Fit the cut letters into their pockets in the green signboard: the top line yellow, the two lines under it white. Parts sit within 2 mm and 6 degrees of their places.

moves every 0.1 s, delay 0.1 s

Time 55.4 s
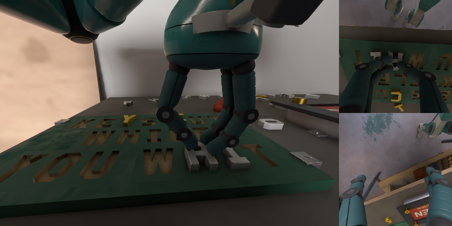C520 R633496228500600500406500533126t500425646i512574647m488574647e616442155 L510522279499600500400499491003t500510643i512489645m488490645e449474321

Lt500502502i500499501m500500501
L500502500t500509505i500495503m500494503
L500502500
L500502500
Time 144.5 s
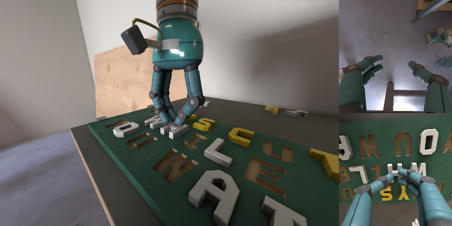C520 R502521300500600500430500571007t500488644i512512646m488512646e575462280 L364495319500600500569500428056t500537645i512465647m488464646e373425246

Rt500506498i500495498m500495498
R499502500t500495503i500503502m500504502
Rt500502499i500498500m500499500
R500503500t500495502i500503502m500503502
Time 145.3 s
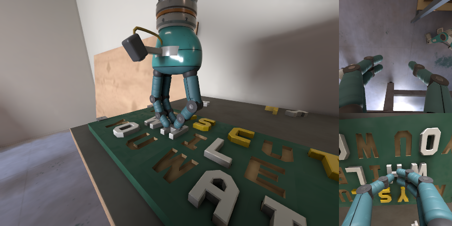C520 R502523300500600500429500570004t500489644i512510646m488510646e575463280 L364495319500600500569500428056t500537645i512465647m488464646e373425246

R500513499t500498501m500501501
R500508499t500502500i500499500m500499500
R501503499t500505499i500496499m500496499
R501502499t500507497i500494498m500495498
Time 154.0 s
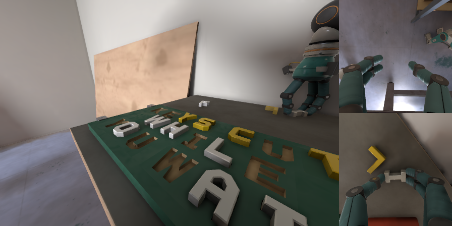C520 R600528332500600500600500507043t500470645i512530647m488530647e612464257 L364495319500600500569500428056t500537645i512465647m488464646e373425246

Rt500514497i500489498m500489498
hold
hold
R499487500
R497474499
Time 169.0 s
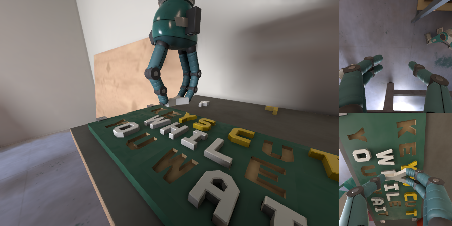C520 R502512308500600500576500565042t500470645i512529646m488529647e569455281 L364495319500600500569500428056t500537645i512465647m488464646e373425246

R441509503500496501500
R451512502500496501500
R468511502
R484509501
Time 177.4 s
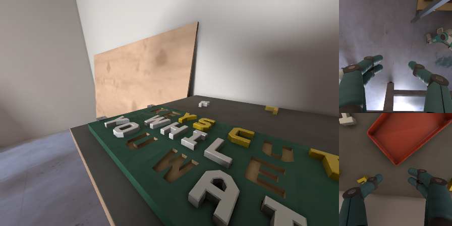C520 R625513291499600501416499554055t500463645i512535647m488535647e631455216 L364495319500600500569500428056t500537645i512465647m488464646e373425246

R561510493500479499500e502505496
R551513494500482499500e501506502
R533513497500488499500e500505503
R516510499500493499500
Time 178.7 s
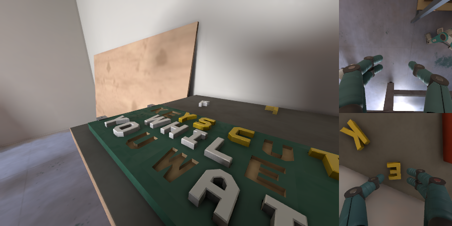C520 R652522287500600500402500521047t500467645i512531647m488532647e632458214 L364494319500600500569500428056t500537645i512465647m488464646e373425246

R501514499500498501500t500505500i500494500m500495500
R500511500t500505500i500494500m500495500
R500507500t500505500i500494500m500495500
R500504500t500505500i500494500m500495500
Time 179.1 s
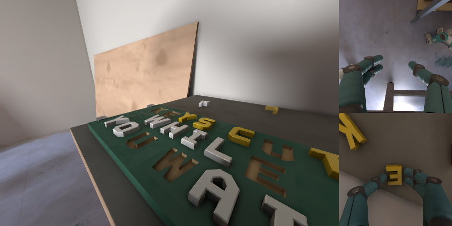C520 R652527287499600500402499519037t500472645i512526647m488527647e632460215 L364494319500600500569500428056t500537645i512465647m488464646e373425246

Rt500505500i500494500m500495500
Rt500505500i500494500m500495500
Rt500505500i500494500m500495500
R500500500t500499500i500499499m500495500
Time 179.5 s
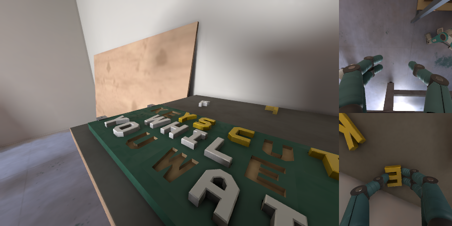C520 R652528287499600500402499519026t500478646i512519647m488521647e632461215 L364494319500600500569500428056t500537645i512465647m488464646e373425246

Rt500504499i500496498m500498499
Rt500509497i500493497m500495498
R500498500t500515495i500489497m500492497
R499487500i500489497m500491497
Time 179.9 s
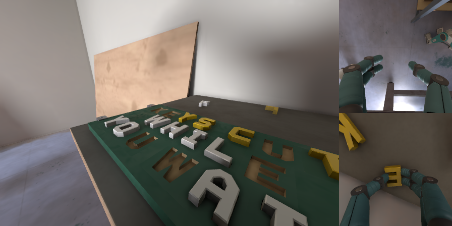C520 R652528287499600500402499519025t500478646i512518647m488520647e632461215 L364494319500600500569500428056t500537645i512465647m488464646e373425246

R497475501t500514495m500490497
R487470503500501499500i500488496
R474471506500503499500
R456478510500505500500
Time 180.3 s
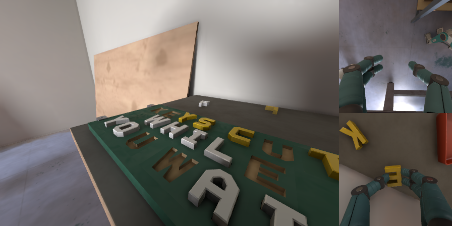C520 R648518288500600500402500521023t500479645i512518647m488519647e632458214 L364494319500600500569500428056t500537645i512465647m488464646e373425246

R442486513500507500500e497493510 Le500500499
R435494515499507500500e496496516
R433498516500507501500
R432500516500508501500
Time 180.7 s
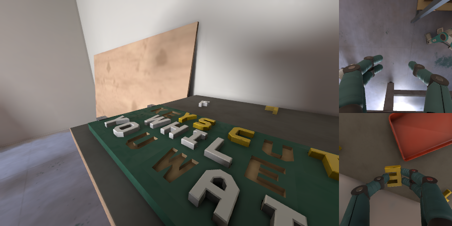C520 R623512294500600500405501530023t500479645i512518647m488519647e631455218 L364494319500600500569500428056t500537645i512465647m488464646e373425246

R432500516500508500500
R432500516500508500500e487503537
R432501516500508501500e484504539
R433500516500508501500e479505543
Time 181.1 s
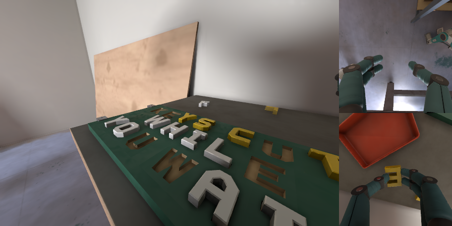C520 R597513300501600500408501539023t500479645i512518647m488519647e627458231 L364495319500600500569500428056t500537645i512465647m488464646e373425246

R433500516500508501500e475504544
R432500517500508501500e470501544
R432500516500508501500
R432500516500508500500
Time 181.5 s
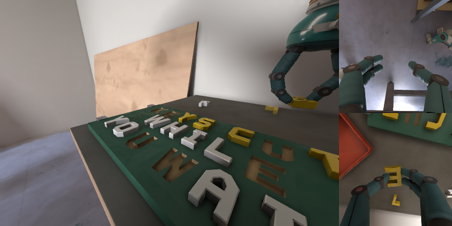C520 R568513308500600499413500550023t500479645i512518647m488519647e617459251 L364494319500600500569500428056t500537645i512465647m488464646e373425246

R432501516500508500500
R432499517501507501500
R432500516501507501500e448498533
R432502516500508500500
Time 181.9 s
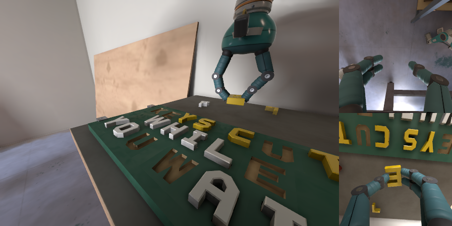C520 R535513316500600499420500560023t500479645i512518647m488519647e598460269 L364495319500600500569500428056t500537645i512465647m488464646e373425246

R434504516500508500500
R439508514501507501500
R449511511501505501500
R467511508500503500500
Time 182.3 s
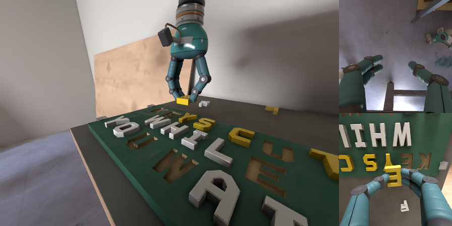C520 R508515323500600499427501569023t500479645i512518647m488519647e573461281 L364495319500600500569500428056t500537645i512465647m488464646e373425246

R483509505500502500500
R494506502
hold
hold
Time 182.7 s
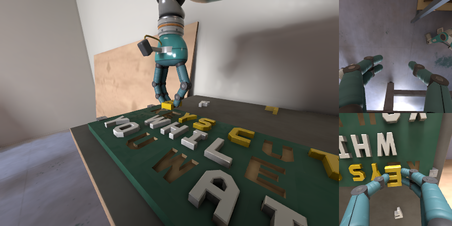C520 R501518325501600499429501571023t500479645i512518647m488519647e563463283 L364495319500600500569500428056t500537645i512465647m488464646e373425246

hold
hold
R500503499501501501500
R500506499501502501500
R500508499500503501500
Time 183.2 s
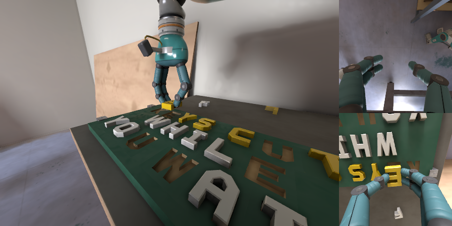C520 R501519325500600500430500571023t500479645i512518647m488519647e563463283 L363495319500600500569500428056t500537645i512465647m488464646e373425246

R500507500500503501500e502501500
R500508500
R500507500
R500507500
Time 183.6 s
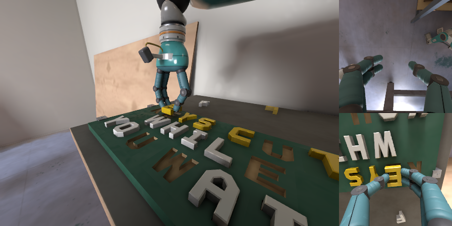C520 R501522325499600500432499573023t500479645i512518647m488519647e564464283 L364495319500600500569500428056t500537645i512465647m488464646e373425246

R500506500
R500504500
R500503500
hold
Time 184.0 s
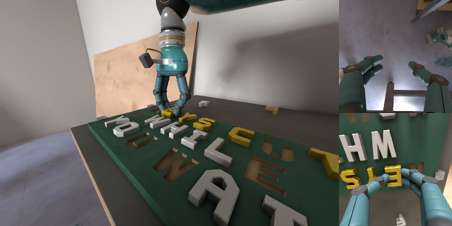C520 R501524325499600500432499573023t500479645i512518647m488519647e564466283 L364494319500600500569500428056t500537645i512465647m488464646e373425246

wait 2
Rt500507498i500494499m500495499
R500499500t500501500i500499500m500499500
R500498500t500498500i500501500m500501500
R500497500t500497500i500503500m500503500
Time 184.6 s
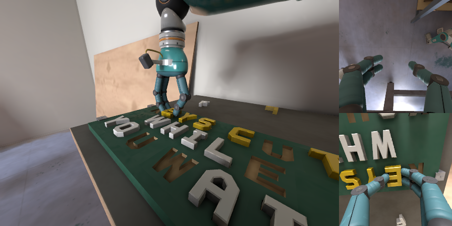C520 R501525325499600500432499573024t500478646i512519647m488520647e564466283 L364495319500600500569500428056t500537645i512465647m488464646e373425246

R500495500t500496499i500504499m500504499
R500493500t500496500i500506500m500504500
R500493500t500498500i500505500
R500494500i500503500m500502500
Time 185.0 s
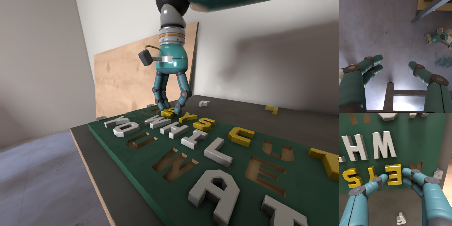C520 R500523325499600500432499573032t500474645i512523647m488524647e564465283 L364494319500600500569500428056t500537645i512465647m488464646e373425246

hold
R500499500
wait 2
R500499500t500508500i500491500m500491500
R500498500500499500500t500512500i500487500m500488500
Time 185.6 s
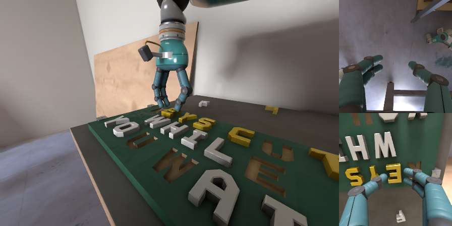C520 R501521325499600500432499573035t500474645i512526647m488526647e564464283 L364494319500600500569500428056t500537645i512465647m488464646e373425246

Rt500512500i500487500m500488500
R500499500500499500500t500503499i500497499m500497499
R500499500500499499500t500511496i500491497m500491497
R500499500500498499500t500502499i500497499m500498499
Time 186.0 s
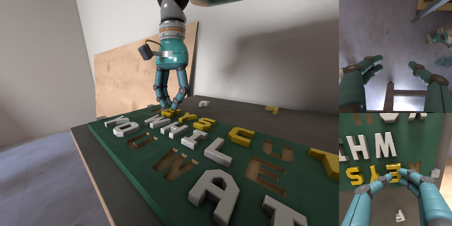C520 R501520325499600500431499573012t500485645i512514647m488514647e564464283 L364494319500600500569500428056t500537645i512465647m488464646e373425246

R500500500t500510496i500491497m500492497
R500501500501499500500t500515492i500487494m500488495
R500501500501499500500t500498501i500501500m500502501
R500501500t500502500i500497500m500498500
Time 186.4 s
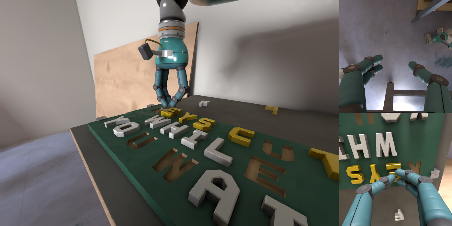C520 R501520325499600501430499571000t500495641i512506644m488507643e564464283 L364494319500600500569500428056t500537645i512465647m488464646e373425246

R500501500500499500500t500493505i500505503m500504503
R500502500t500499501i500500501m500500501
R500504500t500495503i500504502m500503502
R500506500
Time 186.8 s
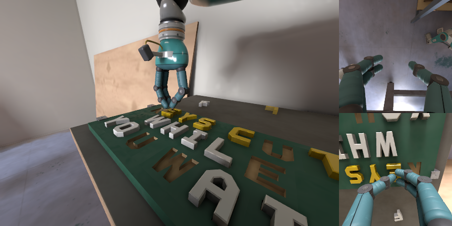C520 R501521325500600501429499570000t500492644i512507645m488508645e564464283 L364494319500600500569500428056t500537645i512465647m488464646e373425246

R500510500
R500514500
R500515500
R500516500t500498502m500501501
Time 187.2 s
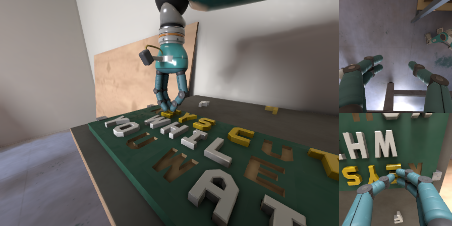C520 R501523325499600501429499570002t500490644i512509646m488509646e564465283 L364494319500600500569500428056t500537645i512465647m488464646e373425246

R500510500t500499500i500500501m500500501
R500503500t500503499i500497499m500497499
R500502500t500506498i500495498m500495498
hold
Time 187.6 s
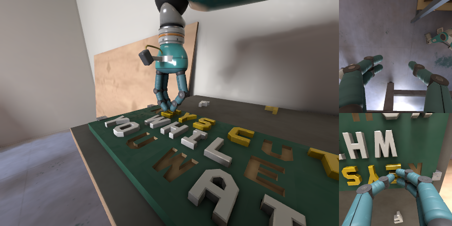C520 R499523326500600501427499569002t500490644i512508646m488509646e563466285 L362495316500600500571500429056t500537645i512465647m488464646e373426244

R501501499i500497499
Rt500501500i500499500m500499500
R500499500t500499501i500501501m500500501
R500490500t500493502i500507502m500506502
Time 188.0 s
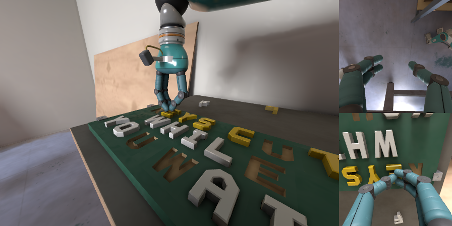C520 R501523325500600501429499570000t500495643i512505644m488506644e564465283 L364494319500600500569500428056t500537645i512465647m488464646e373425246

R503481499t500481502i500518502m500518502e503486499
R511477496500498499500t500475502i500523501m500523501
R523479492500495499500t500479501i500521501m500521501
R539487486500492500500i500513500m500513500
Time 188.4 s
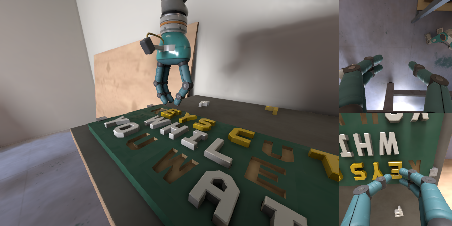C520 R503517324500600501428499569023t500479645i512519647m488519646e566461282 L363495319500600500569500428056t500537645i512465647m488464646e373425246

R552493481500490500500
R560498478499489500500e559499478
R563499477499488500500e558498473
R563500476499488499500e557501467
